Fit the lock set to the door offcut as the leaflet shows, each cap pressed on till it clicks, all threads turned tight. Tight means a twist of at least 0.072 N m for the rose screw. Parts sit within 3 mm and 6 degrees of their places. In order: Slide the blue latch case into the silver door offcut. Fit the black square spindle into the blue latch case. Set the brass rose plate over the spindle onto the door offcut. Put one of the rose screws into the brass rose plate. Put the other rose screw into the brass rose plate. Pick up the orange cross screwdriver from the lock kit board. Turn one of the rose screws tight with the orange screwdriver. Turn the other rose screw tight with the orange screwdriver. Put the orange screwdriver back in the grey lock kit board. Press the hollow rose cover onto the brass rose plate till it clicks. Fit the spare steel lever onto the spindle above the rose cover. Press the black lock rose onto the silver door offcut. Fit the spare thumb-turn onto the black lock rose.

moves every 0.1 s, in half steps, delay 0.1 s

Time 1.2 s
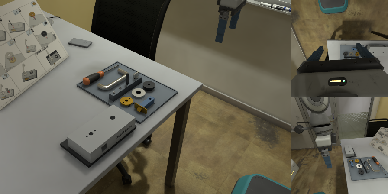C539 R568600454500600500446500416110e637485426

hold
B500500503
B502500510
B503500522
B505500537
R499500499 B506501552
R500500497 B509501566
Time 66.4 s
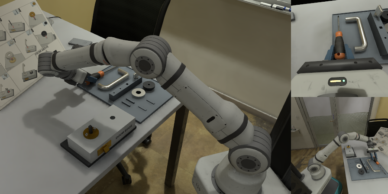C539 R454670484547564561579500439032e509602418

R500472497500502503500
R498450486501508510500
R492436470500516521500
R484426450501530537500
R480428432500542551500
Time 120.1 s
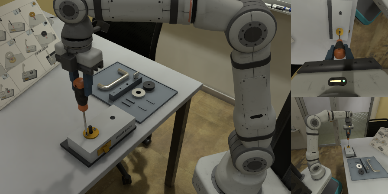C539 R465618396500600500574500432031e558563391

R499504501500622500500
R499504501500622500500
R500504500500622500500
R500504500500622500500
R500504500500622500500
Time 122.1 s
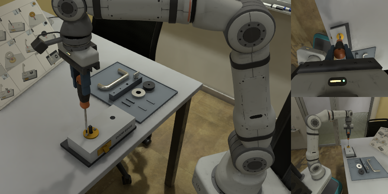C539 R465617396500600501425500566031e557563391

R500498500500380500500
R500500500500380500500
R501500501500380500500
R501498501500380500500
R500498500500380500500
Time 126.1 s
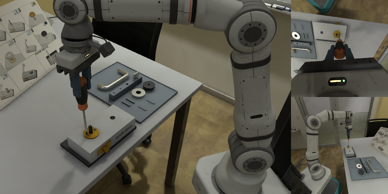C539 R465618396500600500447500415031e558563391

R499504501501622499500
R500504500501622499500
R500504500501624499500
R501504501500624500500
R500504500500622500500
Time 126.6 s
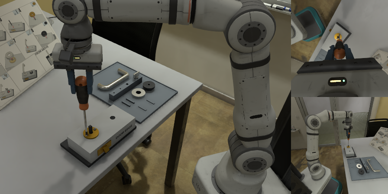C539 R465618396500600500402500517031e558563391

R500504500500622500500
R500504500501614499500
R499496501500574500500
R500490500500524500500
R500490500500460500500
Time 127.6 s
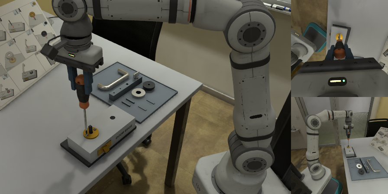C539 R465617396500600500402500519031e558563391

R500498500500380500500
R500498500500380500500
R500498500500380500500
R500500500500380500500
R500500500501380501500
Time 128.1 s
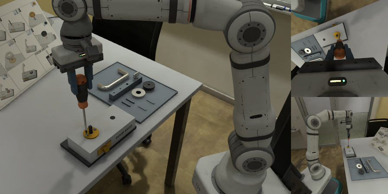C539 R465617396500600500429500430031e558563391

R500500500501380501500
R500498500500380500500
R500498500500380500500
R500500500500380500500
R501500499500380500500
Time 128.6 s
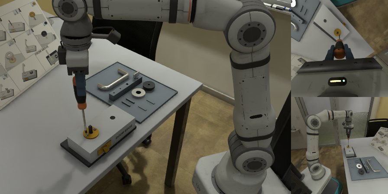C539 R465617396500600500537500407031e558563391

R500500500500380500500
R500498500501380501500
R500498500501380501500
R500500500500380500500
R500500500500380500500
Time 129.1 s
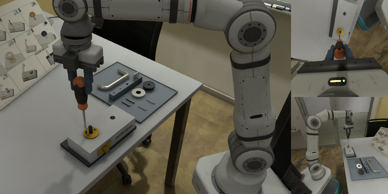C539 R465617396500600500597500478031e558563391

R501500501500388500500
R501506501500426500500
R500514500500470500500
hold
hold
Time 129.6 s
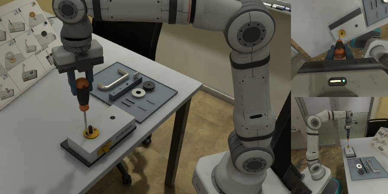C539 R465618396500600500586500551031e558563391

R500504500
hold
R500504500500508500500
R500504500500548500500
R500504500500592500500
R500504500500616500500
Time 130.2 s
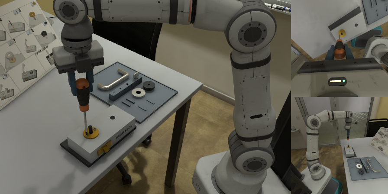C539 R465618396500600500595500532031e558563391

R499504501500622500500
R499504501500622500500
R499504501500622500500
R500504500500624500500
R500504500500624500500
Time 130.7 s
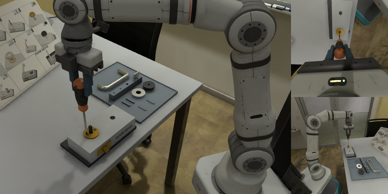C539 R465618396500600500574500433031e558563391

R499504501500622500500
R499504501500622500500
R499506501500622500500
R500506500500622500500
R499506501501622499500
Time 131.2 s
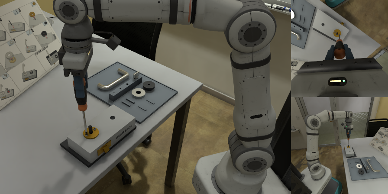C539 R465618396500600500487500401031e558563391

R499506501501624499500
R499506501501624499500
R500506500500622500500
R500506500501622499500
R500506500501622499500
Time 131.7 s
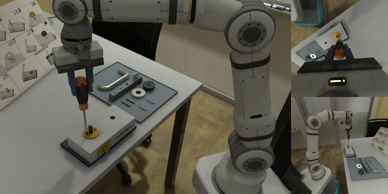C539 R465618396500600500407500464031e558563391

R500506500501622499500
R501506501500622500500
R501506501500624500500
R500504500500616500500
R499498501501574499500
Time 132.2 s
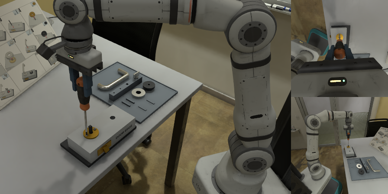C539 R465619396500600500431500573031e558563391

R499492501501522499500
R500490500500460500500
R500492500500412500500
R500498500500386500500
R500500500500380500500
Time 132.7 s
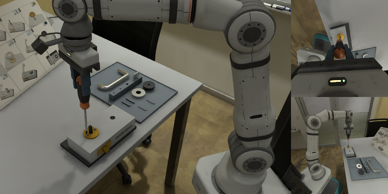C539 R465617396500600500418500558031e557563391

R503500500500380500500
R500500500500380500500
R500500500500380500500
R500498500500380500500
R500498500500380500500
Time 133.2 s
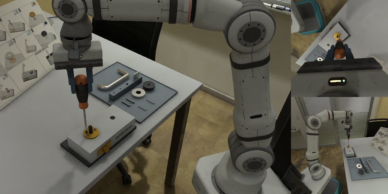C539 R465617396500600500410500456031e558563391

R500498500500380500500
R500500500500380500500
R500500500500380500500
R500500500500380500500
R500500500501380501500
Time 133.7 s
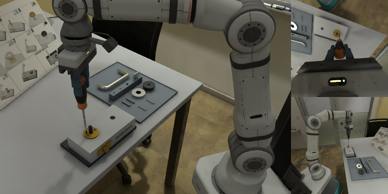C539 R465617396500600500485500401031e558563391

R500498500501380501500
R500498500500380500500
R500498500500380500500
R501500501500380500500
R503500500501380501500
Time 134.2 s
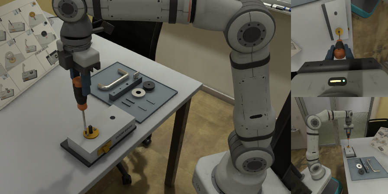C539 R464617396500600500580500439031e558563391

R500500500500380500500
R500498500500380500500
R500500500500388500500
R500506500501428501500
R500512500500470500500
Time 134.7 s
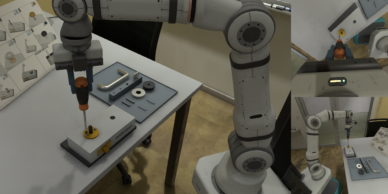C539 R465618396500600500589500546031e558563391

R500510500500494500500
hold
hold
hold
R500506500500548500500
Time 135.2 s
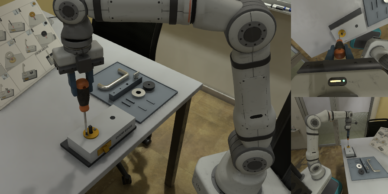C539 R465619396500600500586500551031e558563391

R500506500500596500500
R500506500500620500500
R499506501500622500500
R499506501500622500500
R499506501500622500500
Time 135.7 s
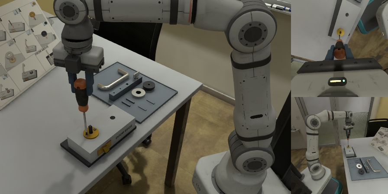C539 R465619396500600500595500469031e558563391

R499506501500622500500
R499506501500622500500
R499506501500622500500
R499506501500624500500
R500506500500624500500
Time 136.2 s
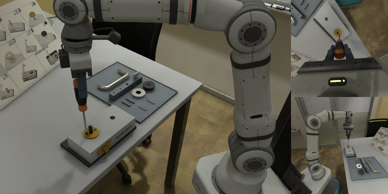C539 R465619396500600500508500400031e558563391

R500506500501622499500
R500506500501622499500
R499506501500622500500
R499506501500622500500
R499506501501618499500
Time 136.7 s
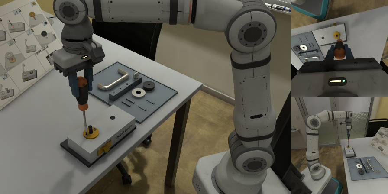C539 R465619396500600500423500436031e558563391

R500500500500472500500
hold
hold
hold
hold
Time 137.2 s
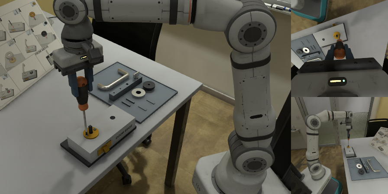C539 R465619396500600500424500435031e558563391

R500502500
R500504500500504500500
R500506500500528500500
R500506500500548500500
R500506500500540500500
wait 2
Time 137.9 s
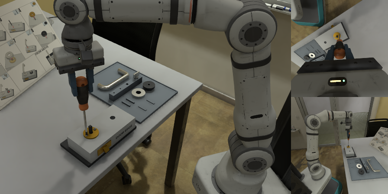C539 R465619396499600500411499454031e558563391

hold
R499494501500502500507
R498480504
R499458517503492497500
R501440537509478495500
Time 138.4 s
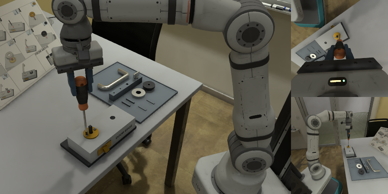C539 R465615397500600500412501453031e557563391

R500470569512458487500
R497504599517440480500
R499524616519430473500
R499536622517426468500
R497542623515426465500
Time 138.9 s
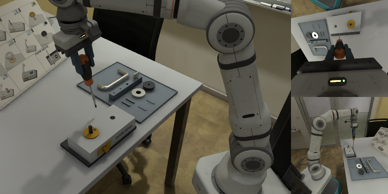C539 R464614418513598515442520421031e550566395

R499542625512428462500
R500540623511428458500
R499542625508430455500
R497540623504432453500
R497540623501434451500
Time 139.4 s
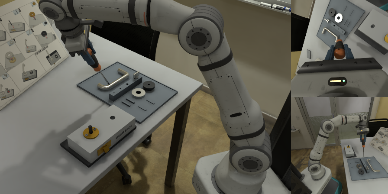C539 R463625450530588537510536407031e537573403

R497540623499436445500
R496542622497440443500
R496550616496444445500
R498558606496450447500
R497564578495464459500
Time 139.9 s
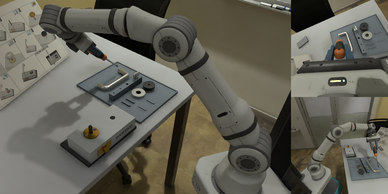C539 R462636481544571555568513428031e524585414

R493564546497478473500
R488558511499488487500
R485554489
R483554478500500500507
R483562478
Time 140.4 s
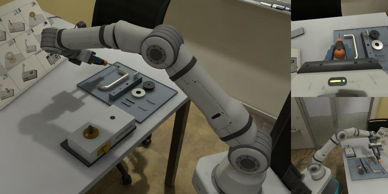C539 R459652487547563561579500439032e515595418

R485564481
R487560482
R489558488
R492552491
R496536496
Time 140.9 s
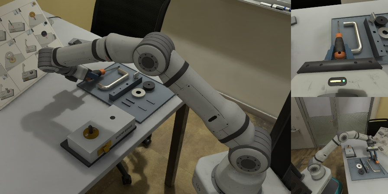C539 R456666483548564561579500439032e511599417

R497522497
hold
hold
hold
R500500500500500500500
hold
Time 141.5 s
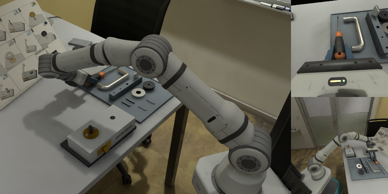C539 R455670482548564561579500439032e510601417

hold
hold
R500500500500500500510
R500500500500500500508
hold
hold
